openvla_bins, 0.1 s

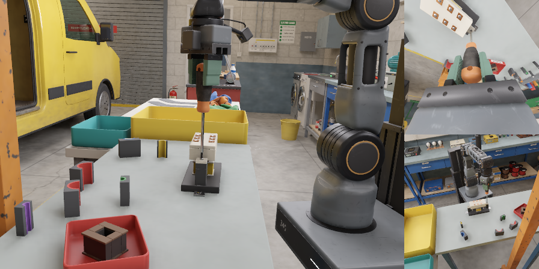R 4 -114 735, -4 98 20, 68 17 -72, 31. Base. Camera 298, 4 -97 -22

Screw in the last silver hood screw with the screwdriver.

128 128 128 128 147 132 0 128 128 128
